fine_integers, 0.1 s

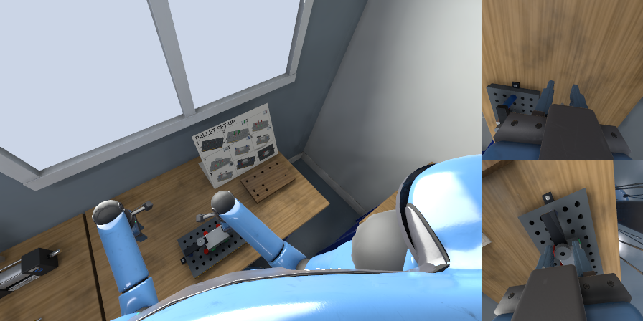R 345 -30 107, 0 0 -100, -99 -12 0, 38. L 397 303 121, -1 0 -100, 95 30 -1, 34. Base. Camera 100 -19 901, 55 -16 -82, -27 -96 0
34458,-3006,10707,23548,-20779,-19,3825,39746,30251,12074,-18549,-25280,76,3365,0,0,0

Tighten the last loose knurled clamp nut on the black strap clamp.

34457,-3001,10685,27813,-14574,-15,3824,39739,30238,12044,-18549,-25279,77,3366,7,9,-1
